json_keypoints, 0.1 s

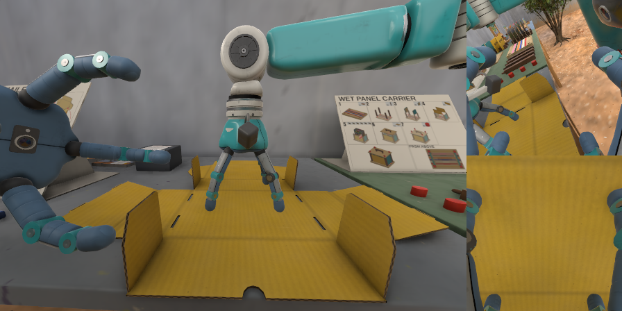R 438 -18 41, 0 0 -100, 72 69 0, 126, tips 0 -73 123, 73 0 123, 0 73 123, -73 0 123. L 283 89 143, -14 -99 -5, -95 12 30, 105, tips 0 59 123, 60 0 123, 0 -59 123, -59 0 123. Base. Head 0 12. Camera 172 0 162, 98 0 -21, 0 -100 0
{"right": {"points": [438.6, -18.7, 161.2, 385.8, -69.1, 41.1, 491.0, 32.3, 41.2], "thumb": [0.0, -72.7, 123.2], "index": [72.8, 0.0, 123.0], "middle": [0.0, 73.0, 123.0], "ring": [-73.2, 0.0, 122.9]}, "left": {"points": [299.8, 207.6, 148.8, 223.9, 96.2, 161.9, 342.3, 81.5, 123.7], "thumb": [0.0, 59.5, 122.8], "index": [59.6, 0.0, 122.7], "middle": [0.0, -59.2, 123.0], "ring": [-59.5, 0.0, 122.9]}, "base": [0.0, 0.0, 0.000], "head": [-0.001, 0.208]}

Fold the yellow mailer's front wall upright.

{"right": {"points": [442.8, -18.9, 137.0, 390.1, -69.2, 16.9, 495.2, 32.2, 17.1], "thumb": [0.0, -71.8, 123.3], "index": [72.7, 0.0, 123.0], "middle": [0.0, 72.9, 123.0], "ring": [-73.0, 0.0, 122.8]}, "left": {"points": [292.5, 207.7, 122.1, 210.7, 100.2, 131.4, 332.7, 78.8, 111.3], "thumb": [0.0, 59.4, 122.6], "index": [59.8, 0.0, 122.6], "middle": [0.0, -59.8, 122.9], "ring": [-59.8, 0.0, 122.8]}}
